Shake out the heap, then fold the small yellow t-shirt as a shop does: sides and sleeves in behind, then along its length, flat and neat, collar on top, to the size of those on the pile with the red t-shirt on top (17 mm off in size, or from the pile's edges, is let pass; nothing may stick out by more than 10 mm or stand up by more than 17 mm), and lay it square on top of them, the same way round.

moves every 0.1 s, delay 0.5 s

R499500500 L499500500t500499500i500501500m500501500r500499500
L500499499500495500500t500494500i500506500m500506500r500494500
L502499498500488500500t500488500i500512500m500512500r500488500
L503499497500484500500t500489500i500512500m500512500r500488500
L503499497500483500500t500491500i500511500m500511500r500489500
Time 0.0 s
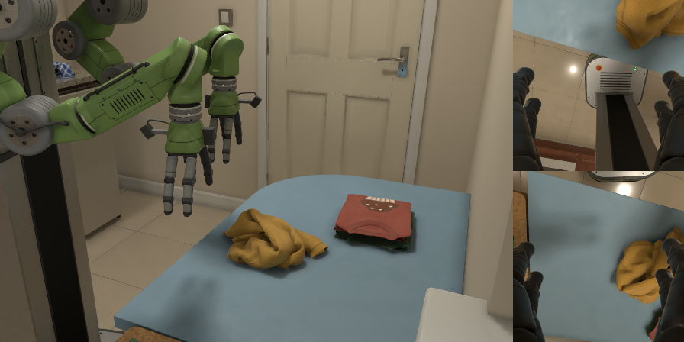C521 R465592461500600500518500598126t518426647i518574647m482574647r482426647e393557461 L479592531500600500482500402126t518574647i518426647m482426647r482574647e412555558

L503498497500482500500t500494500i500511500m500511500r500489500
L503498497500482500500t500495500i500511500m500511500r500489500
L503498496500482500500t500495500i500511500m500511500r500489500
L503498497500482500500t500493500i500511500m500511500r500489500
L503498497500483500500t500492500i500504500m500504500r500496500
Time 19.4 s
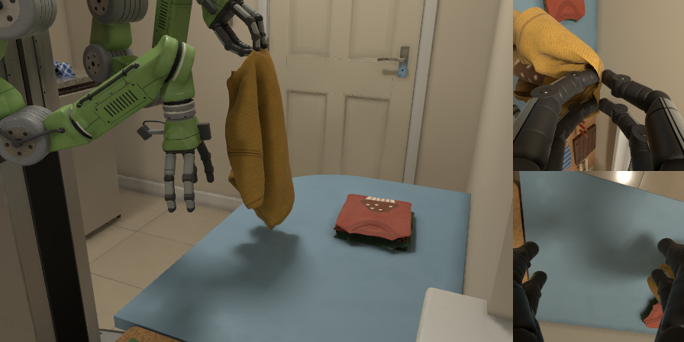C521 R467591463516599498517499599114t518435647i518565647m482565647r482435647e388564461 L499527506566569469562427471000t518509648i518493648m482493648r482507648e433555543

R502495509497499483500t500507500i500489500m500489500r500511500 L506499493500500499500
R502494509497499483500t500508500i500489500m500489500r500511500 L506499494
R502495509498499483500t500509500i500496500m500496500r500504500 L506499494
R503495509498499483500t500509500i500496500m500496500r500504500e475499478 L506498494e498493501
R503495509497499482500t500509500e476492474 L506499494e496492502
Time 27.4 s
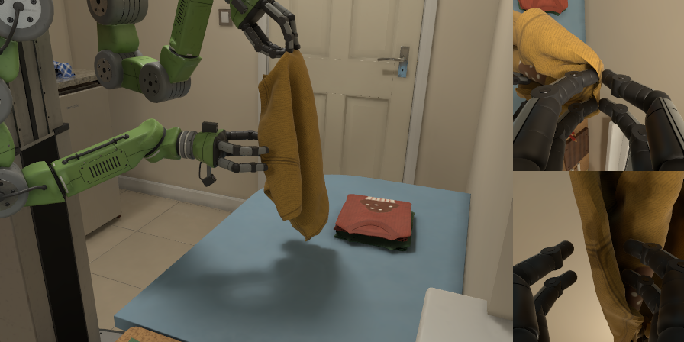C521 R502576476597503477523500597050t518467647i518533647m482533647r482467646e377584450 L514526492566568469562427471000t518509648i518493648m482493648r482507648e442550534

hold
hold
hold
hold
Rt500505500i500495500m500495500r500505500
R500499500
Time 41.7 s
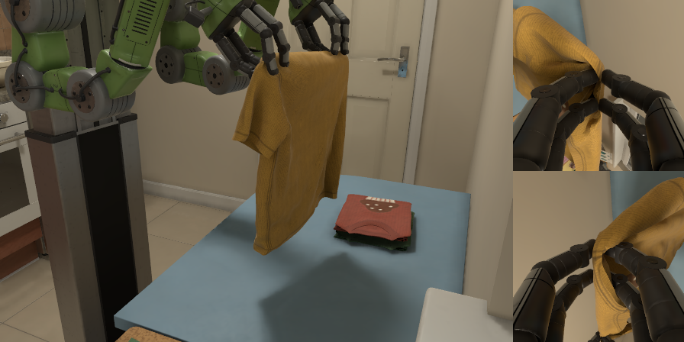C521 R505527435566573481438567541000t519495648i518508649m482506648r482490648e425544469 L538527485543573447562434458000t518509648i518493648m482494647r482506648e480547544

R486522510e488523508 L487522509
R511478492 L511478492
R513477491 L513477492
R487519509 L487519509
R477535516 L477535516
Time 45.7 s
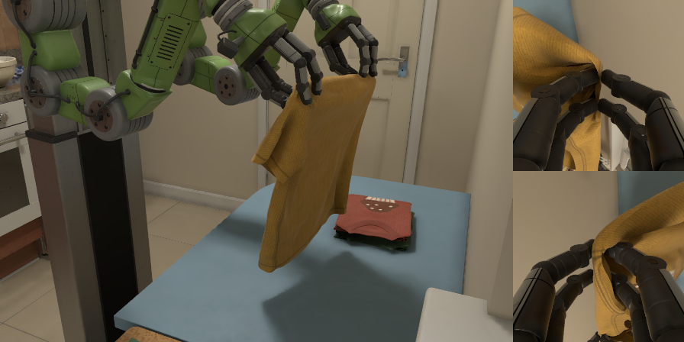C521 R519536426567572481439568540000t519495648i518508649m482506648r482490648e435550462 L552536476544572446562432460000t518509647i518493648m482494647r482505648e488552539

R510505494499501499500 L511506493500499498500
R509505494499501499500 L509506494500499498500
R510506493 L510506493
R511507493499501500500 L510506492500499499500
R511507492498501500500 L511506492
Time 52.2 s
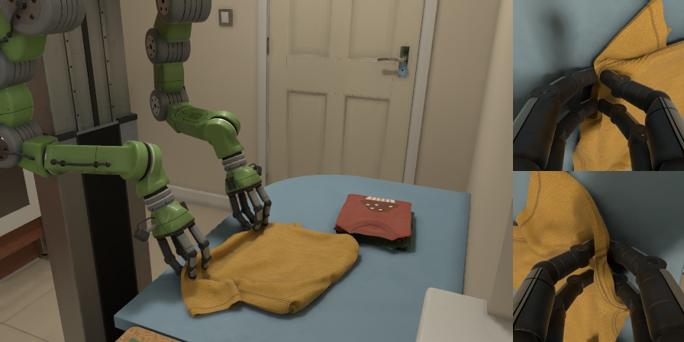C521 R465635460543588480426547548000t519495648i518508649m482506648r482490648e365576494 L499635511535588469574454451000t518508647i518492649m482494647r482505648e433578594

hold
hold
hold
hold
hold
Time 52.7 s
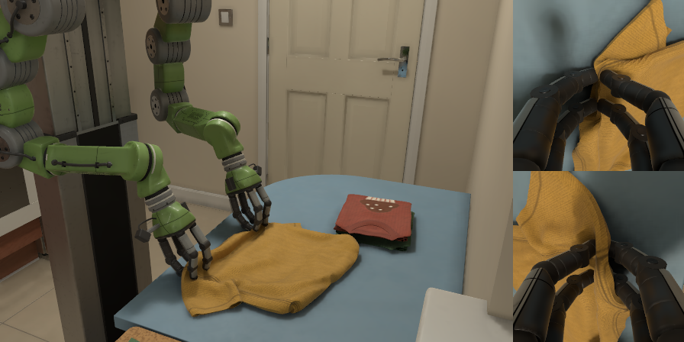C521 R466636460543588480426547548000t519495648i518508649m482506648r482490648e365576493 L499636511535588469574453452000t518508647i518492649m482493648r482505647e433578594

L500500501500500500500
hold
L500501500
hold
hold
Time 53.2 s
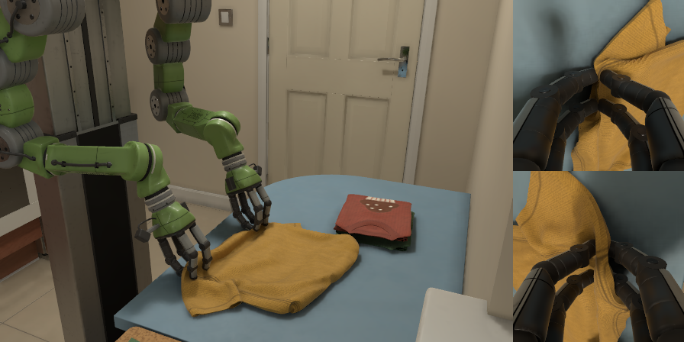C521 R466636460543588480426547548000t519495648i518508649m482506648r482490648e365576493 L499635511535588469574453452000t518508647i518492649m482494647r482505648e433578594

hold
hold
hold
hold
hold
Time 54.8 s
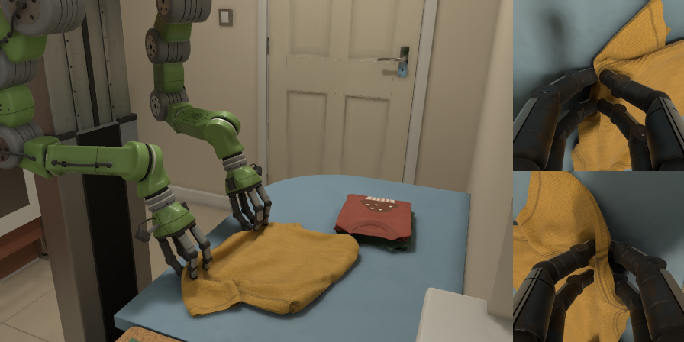C521 R466636460543588480426547548000t519495648i518508649m482506648r482490648e365576493 L499636511535588468574453452000t518508647i518492649m482493648r482505647e433578594

hold
hold
hold
hold
hold
hold
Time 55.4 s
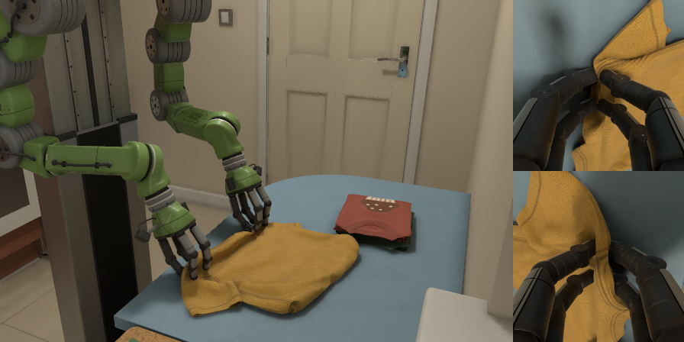C521 R466636460543588480426547548000t519495648i518508649m482506648r482490648e365576493 L499636511535588468574453452000t518508647i518492649m482493648r482504647e433578594

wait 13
Lt500474484i500539472m500539473r500464475
Lt500487491i500523484m500523485r500481487
Lt500506498i500498496m500498496r500506498
Lt500515500i500485498m500485498r500519500
Lt500517501i500483499m500484498r500521501
Lt500512502r500518502
Lt500504501i500494501m500494501r500507501
Lr500501501
Lt500499500
Lm500501500
hold
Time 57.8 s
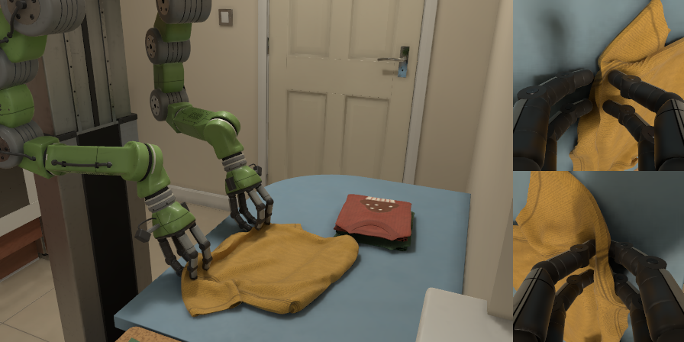C521 R466636460543588480426547548000t519495648i518508649m482506648r482490648e365576493 L499636511535588469574453452026t518522646i518480646m482480646r482520646e433578594

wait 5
R502497499 L499496502t500504500i500496500m500496500r500504500
R506489498 L495486505t500510500i500490500m500490500r500510500
R510482497 L491478508t500514500i500486500m500486500r500514500
R512479497 L489474509
R513477496 L492475509500500499500
R516474496499501499500 L499476506500500498500i500497500
R519471496498501499500 L504478504500499497500
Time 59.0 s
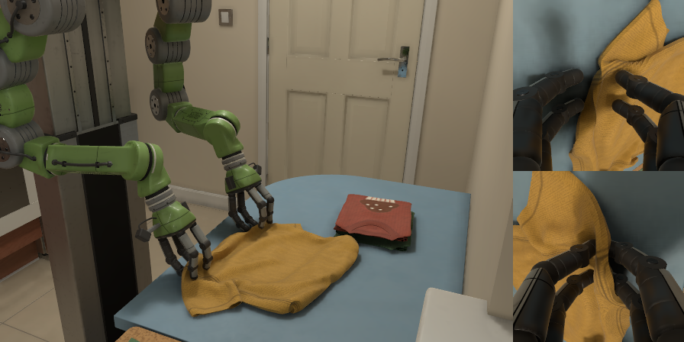C521 R467634460543588480426547548000t519495648i518508649m482506648r482490648e366576493 L498633512535588469574453452038t518527647i518474647m482473647r482527647e432577595

R521470496498500499500 L506479503499499497500
R521469496498500498500 L506479503499499496500
R520469497498501498500 L506479503500499496500
R520469497498501499500 L505479503500499496500e501501500
R520469496498501499500e524496493 L505479503499499496500e500503499
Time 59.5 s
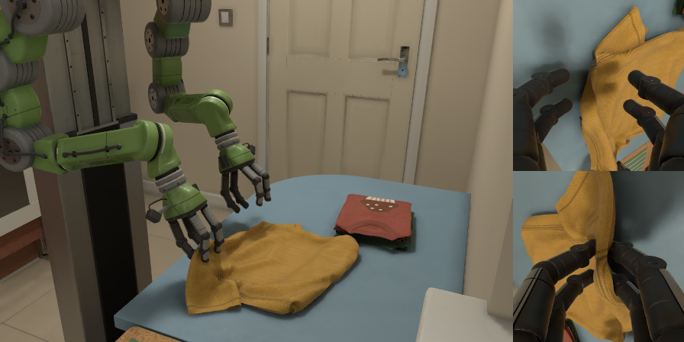C521 R475621458544587479427548548000t519495648i518508649m482506648r482490648e374577490 L496620516538587468573451452059t518538647i518463647m482463647r482537647e431573600

R520469496498500498500 L506479503499499496500e500502499
R520469497498500498500 L506479503500499497500
R519469497498500498500 L505480502498497497500
R516469498498499498500 L502484500492493499500
R514468500498498498500 L500487499488490500500
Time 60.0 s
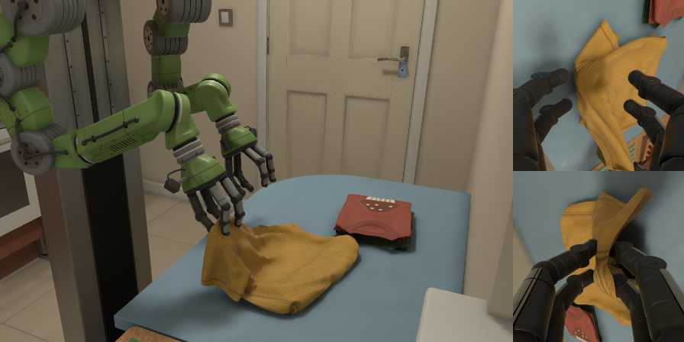C521 R485606456546586475428552547000t519495648i518508649m482506648r482490648e383578487 L498610517543584468570446454059t518538647i518463647m482463647r482538647e430573600

R514468501498497497500 L499489499486488501500
R514468501498497497500 L499489499485488501500
R513469500498497497500 L500488498485488501500
R514468500498497497500 L500488498486488501500
R514468500498497497500t500526483 L500489497486489501500
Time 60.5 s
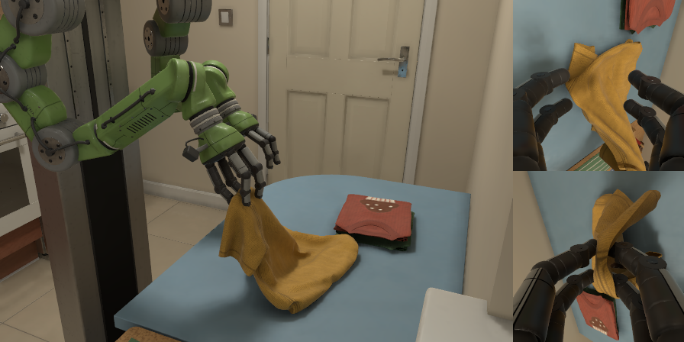C521 R495588455549583473430556544000t519495648i518508649m482506648r482490648e398574484 L501600518550579464572439466059t518538647i518463647m482463647r482538647e429572601

R514468500498497497500 L500489498486489501500
R514468500498497497500 L499488498485488501500
R513467500497497497500 L499489498486488501500
R513467500497497497500 L499489498486488500500
R514467500498497497500 L500489498486488500500
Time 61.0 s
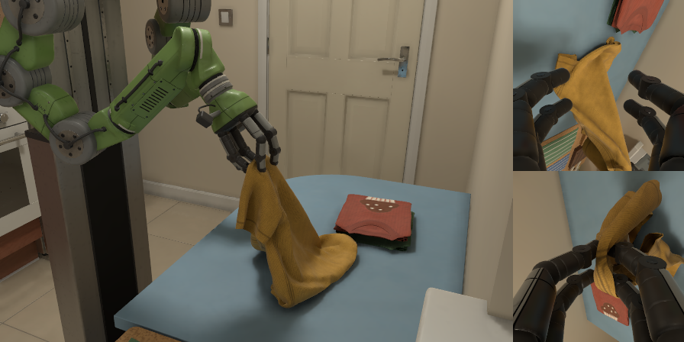C521 R503571456555579473431561538000t519498646i518508649m482506648r482490648e409569482 L501593517558569457577436499059t518538647i518463647m482463647r482538647e428570608

R514468500498497497500 L500489498485488501500
R512470501498497497500 L499489496485489502500
R507475501499497498500 L497493492484492502500
R504479502499498498500 L496496489484495502500
R502481502499498498500 L495497489483496502500
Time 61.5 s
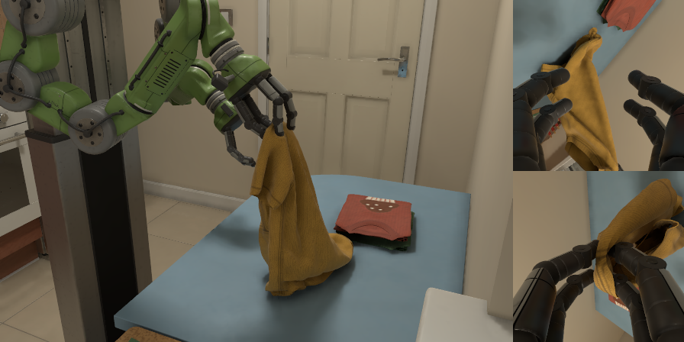C521 R511554456560575473432566532000t519498646i518508649m482506648r482490648e420562481 L501587516567558453574441532059t518538647i518463647m482463647r482538647e435568615

R502481502499498498500 L495496489483496502500
R502481502500498498500 L495496488483496502500
R503481502500498498500 L496497488483496502500
R503481502500498498500 L496497488483497502500
R502481502499498499500e505494499 L495497489483497502500e514500498
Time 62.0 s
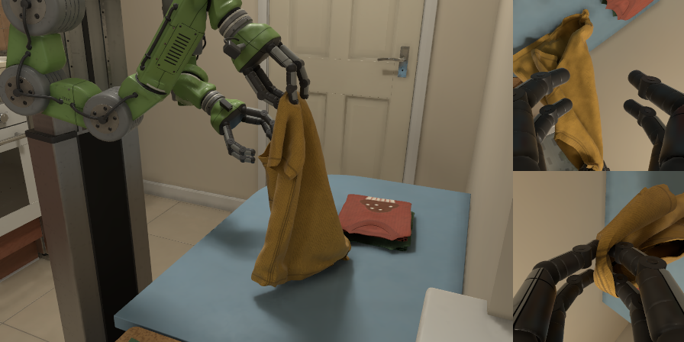C521 R515542456564572473433569527000t519498646i518508649m482506648r482490648e426557480 L501584512571547449570454555059t518538647i518463647m482463647r482538647e442569618

R502481502499498499500e510489499 L495496489483496502500
R502480502500498498500e511490498 L495496488483496502500e509507495
R503480502500498498500 L495497488483496502500e512508490
R502483501499498499500 L495497490486497502500e510506490
R500492501 L497498494492498501500e505504494
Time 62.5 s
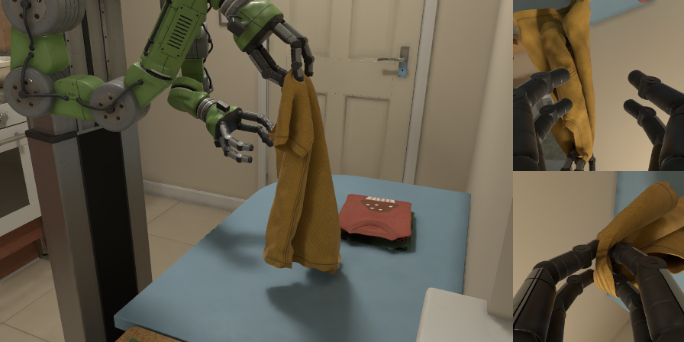C521 R517532458567570475434572524000t519498646i518508649m482506648r482490648e431550480 L499581505574531441566479572059t518538647i518463647m482463647r482538647e451570619

Le501501498
R498499501500500499500
hold
hold
hold
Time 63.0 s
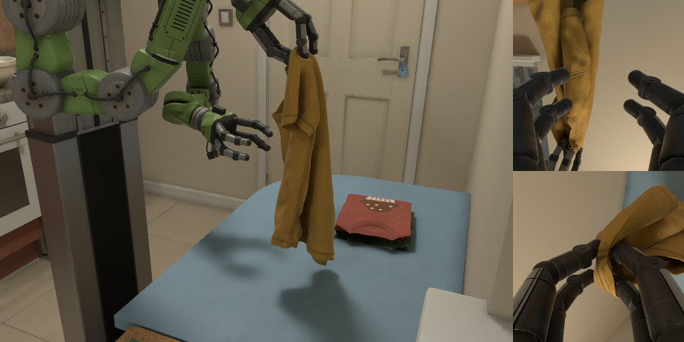C521 R519524459569569477435573521000t519499646i518509649m482506648r482490648e435546479 L498580500577518439562500578059t518538647i518463647m482463647r482538647e456573615

hold
R498499499
R497498499 L499500499
hold
L498500500
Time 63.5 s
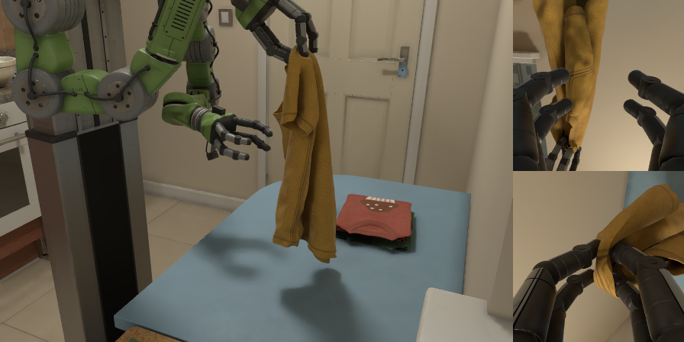C521 R519523459570568477435573521000t519499646i518509649m482506648r482490648e435546479 L498579500577517439562500578059t518538647i518463647m482463647r482538647e456573614

hold
hold
hold
hold
hold
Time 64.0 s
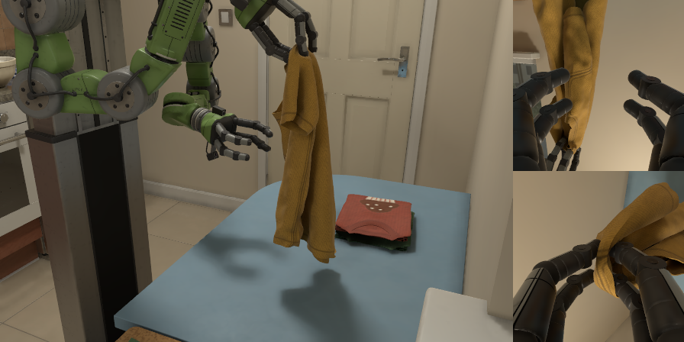C521 R519523458570568477435573521000t519499646i518509649m482506648r482490648e435546479 L498580499577517439562500578059t518538647i518463647m482463647r482538647e456573614

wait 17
L503495485498500498500t500496500i500504500m500504500r500496500
L508491470496501495500t500495500i500505500m500505500r500495500
R498500500 L510488463495501494500t500495500i500505500m500505500r500495500
L509488463495501494500i500504499m500504499r500496499
L509488463495501494500t500489497i500516496m500516496r500484496
L509489465495501494500t500496499i500505499m500504499r500495499
L512493473t501500500i500499501m500499501r500501501
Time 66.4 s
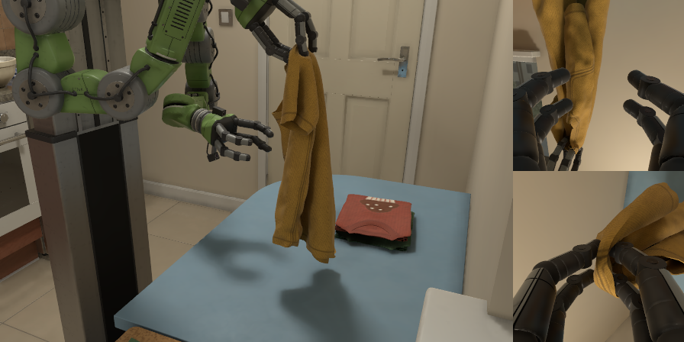C521 R519523459569568477435573521000t519499646i518509649m482506648r482490648e435546479 L499578495578515439562500578056t518536647i518464647m482464647r482536647e455575612

L514497482t500504502i500493502r500507502
L515499487t500503501
L515499487
L515499487499500500500m500499500
L514500488
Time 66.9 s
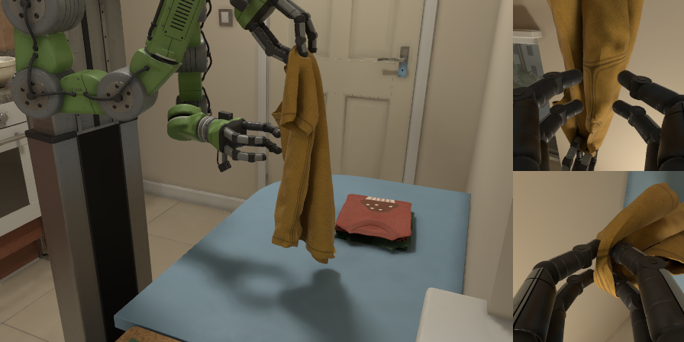C521 R519523458569568477435573521000t519499646i518509649m482506648r482490648e434546479 L506572475578501437563500578038t518528646i518474645m482473645r482526646e449584591

L509500492
hold
hold
hold
hold
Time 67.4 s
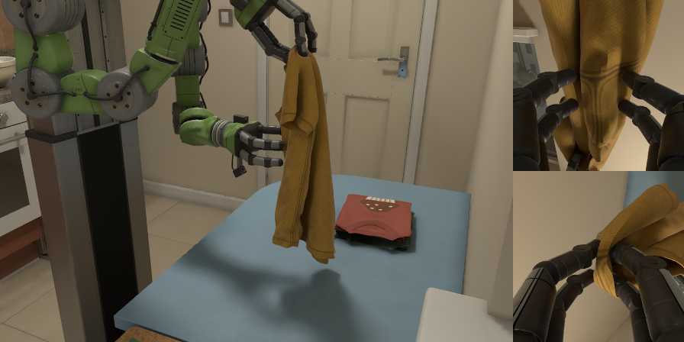C521 R518523459570568477435573521000t519499646i518509649m482506648r482490648e434546479 L514572468578500437563501578046t518531647i518469647m482469647r482531647e448586582

hold
L498499501
hold
hold
hold
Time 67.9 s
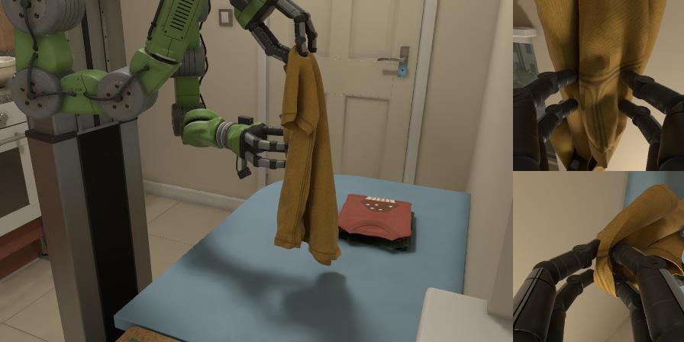C521 R518523459570568477435573521000t519499646i518509649m482506648r482490648e434546479 L515572468578500437563501578046t518531647i518469647m482469647r482531647e448586581

hold
hold
hold
hold
hold
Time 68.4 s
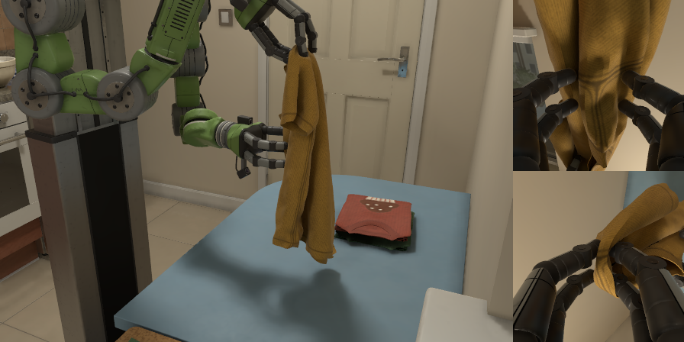C521 R518523458570568477435573521000t519499646i518509649m482506648r482490648e434546479 L515572468578500437563501578046t518531647i518469647m482469647r482531647e448586581

hold
hold
hold
hold
Lt500497500i500503500m500503500r500496500
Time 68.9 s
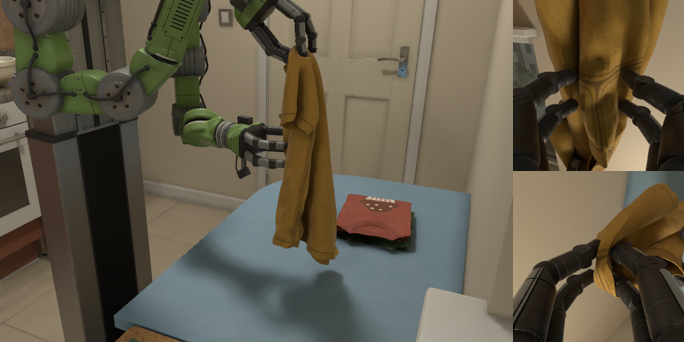C521 R518523458570568477435573521000t519499646i518509649m482506648r482490648e434546479 L515572468578500437563501578046t518531647i518469647m482469647r482531647e448586581

Lt500495500i500505500m500505500r500495500
Lt500495500r500495500
Lt500495500i500505500m500505500r500495500
Lt500495500i500505500m500505500r500495500
Lt500495500i500505500m500505500r500495500
Lt500495500i500505500m500505500r500495500
Lt500495500i500505500m500505500r500495500
Lt500495500i500505500m500505500r500495500
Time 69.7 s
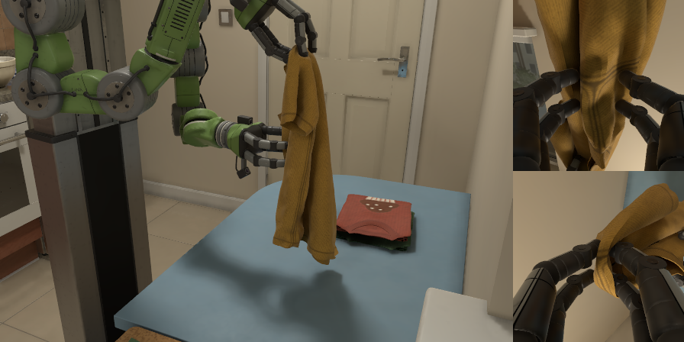C521 R518523458570568477435573521000t519499646i518509649m482506648r482490648e434546479 L515572468578500437563501578037t518526647i518473647m482473646r482526647e448586581

Lt500495500i500505500m500505500r500495500
Lt500495500i500505500m500505500r500495500
Lt500495500i500505500m500505500r500495500
Lt500495500i500505500m500505500r500495500
Lt500495500i500505500m500505500r500494500
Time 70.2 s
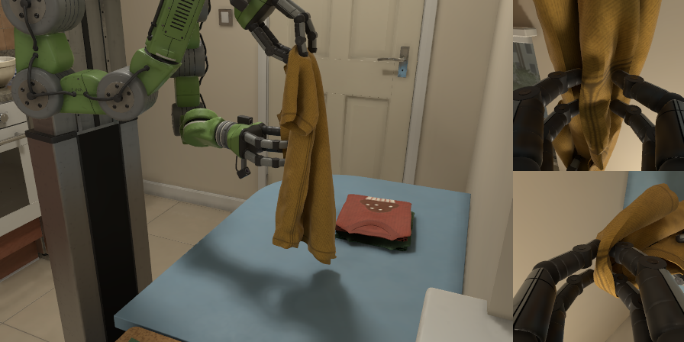C521 R518523458570568477435573521000t519499646i518509649m482506648r482490648e434546479 L515572468578500437563501578022t518518647i518480647m482480647r482519647e448586581

Lt500495500i500505500m500505500r500494500
Lt500495500i500505500m500505500r500494500
Lt500495500i500505500m500505500r500494500
Lt500495500i500506500m500505500r500494500
Lt500494499i500507499m500507499r500493499
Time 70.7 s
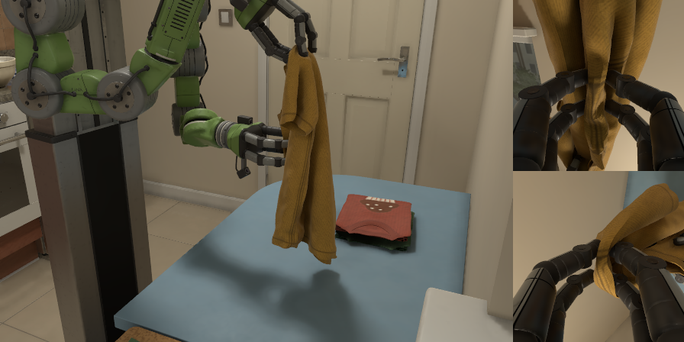C521 R518523459570568477435573521000t519499646i518509649m482506648r482490648e434546479 L515572468578500437563501578007t518511647i518487647m482487647r482512647e448586581

Lt500495499i500506499m500508499r500493499
Li500506498m500505498r500494498
Lt500485493i500521490m500521490r500479489
Lt500475486i500535479m500534479r500465478
Lt500469480i500542470m500542470r500458469
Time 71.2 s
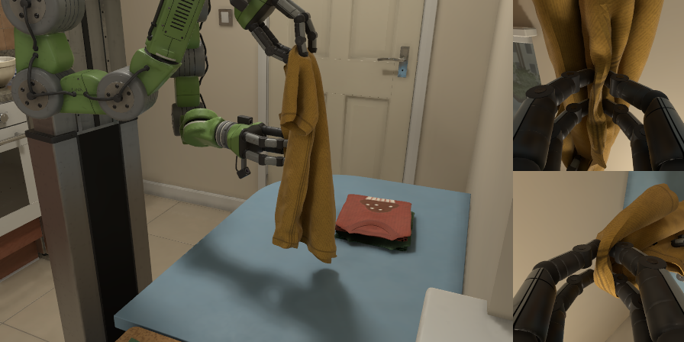C521 R518523459570568477435573521000t519499646i518509649m482506648r482490648e434546479 L515572468578500437563501578000t518507648i518490648m482491648r482507648e448586581

hold
L500499500
hold
hold
L499500500
hold
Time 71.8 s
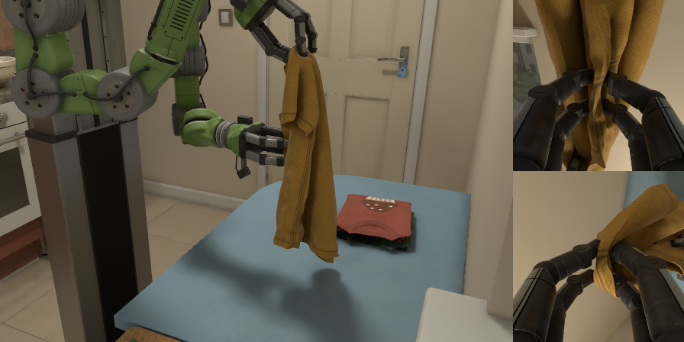C521 R518523458570568477435573521000t519499646i518509649m482506648r482490648e434546479 L515572468578500437563501578000t518506648i518491648m482491648r482507649e448586581

hold
L499499500
hold
hold
hold
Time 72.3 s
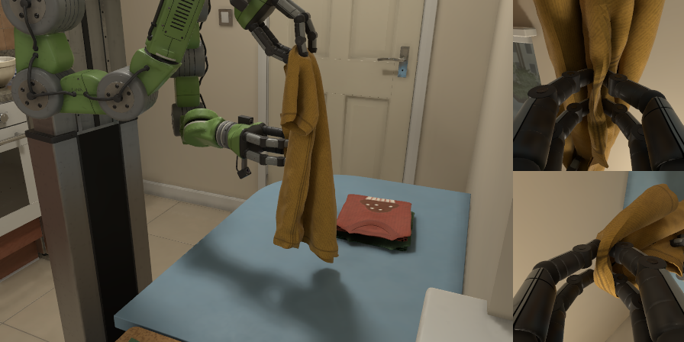C521 R518523459570568477435573521000t519499646i518509649m482506648r482490648e434546479 L515572467578500437563501578000t518506648i518491648m482491648r482507649e448586581

hold
R498500497501500500500 L505495504507501500500
R497500493501501500500 L510491508514502500500
R497500491502501500500 L512487510517502500500
R497501492502501500500 L511487510517502500500
R497501492502501500500 L511488510517502500500
R497501491501502500500 L512488510517502500500
R497501491501501500500 L512488510517502500500
R497501492501501500500 L511488509517501500500
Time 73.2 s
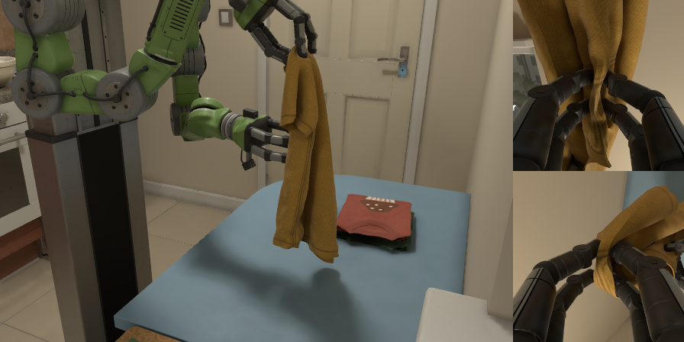C521 R518523457569568477435573523000t519499646i518509649m482506648r482490648e434546478 L518570469576509436565491576000t518506648i518491648m482491648r482507649e448586580

R497501492502501500500 L511488509518501500500m500541471
R497501492502501500500 L512488509518502500500
R496501491502501500500 L512488510517502500500
R496501492502501500500 L512488509517502500500
R497501492501502500500 L511488509517502500500
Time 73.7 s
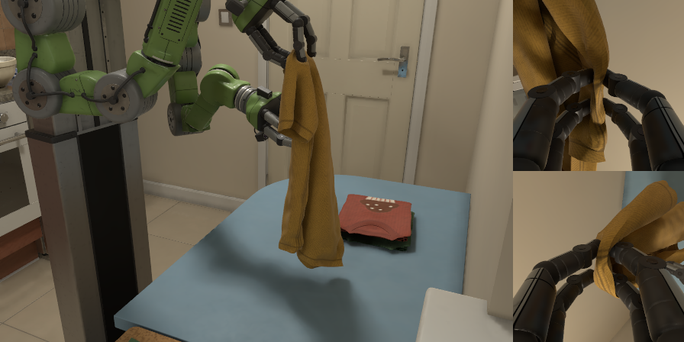C521 R517524451569569478436572526000t519499646i518509649m482506648r482490648e434546475 L525564475574530440568468566000t519506648i518490648m482491648r482507649e449583573

R497501492501502500500 L511487509517502500500
R498502490502501500500 L511486505515506498500
R498503489502501500500 L510485501512511497500
R499505488502501500500 L510484498511513497500
R499506489 L510483498511514497500
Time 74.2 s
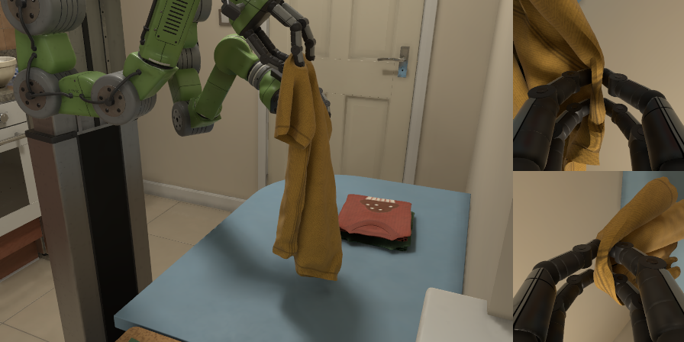C521 R516526447568570479436571530000t520499646i518509649m482506648r482490648e434546473 L532559480571548449570450551000t519506648i518490648m482491648r482507649e456579561

R499505489501501500500 L510483498510514496500
R498504488501502500500 L510484498510514496500
R498505489502502500500 L510484498511514497500
R499505489502501500500 L510484498511513497500
R499505488502501500500 L510484498510513496500
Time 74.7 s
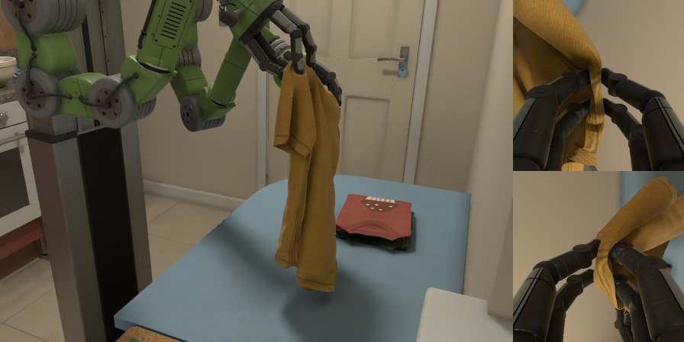C521 R516528441567571480437570534000t520499646i518509649m482506648r482490648e434547470 L538551481564558449575438524000t519506648i518490648m482492648r482506648e464572552

R499505488 L510484498510514496500r500460471
R499505489501501500500 L509483498511514497500
R499505489502501500500 L510483499511514497500
R498505489502501500500 L510483499510514496500
R499505489502501500500 L509485498509513496500
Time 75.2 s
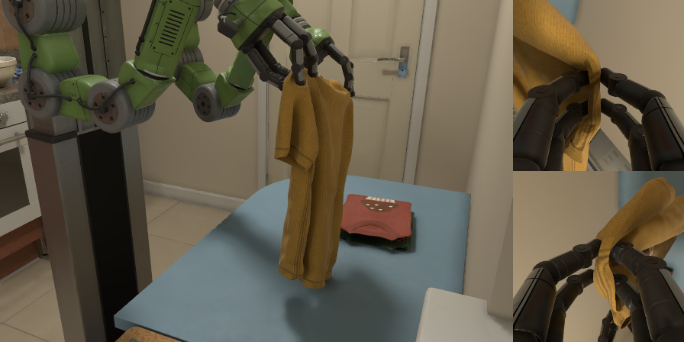C521 R516531434567572481437568537000t520499646i518509649m482506648r482490648e434548466 L543544479554564446573432493000t519505648i518490648m482492648r482505647e474564546

R499503493 L505490499506508498500
hold
hold
Le495493504
hold
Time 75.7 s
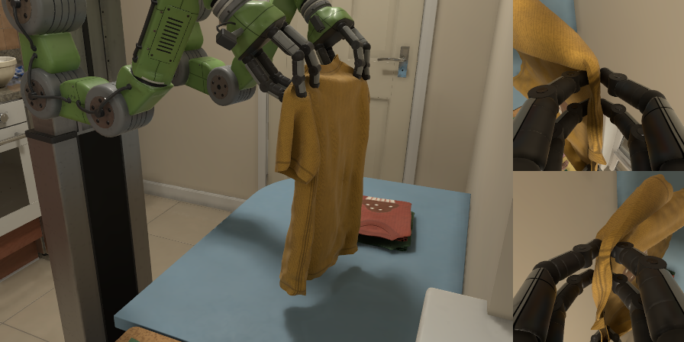C521 R516534428566573481438567540000t520499645i518509649m482506648r482490648e434549464 L548536478545571446565433465000t519505648i518490648m482492648r482504647e482553542

hold
hold
hold
hold
hold
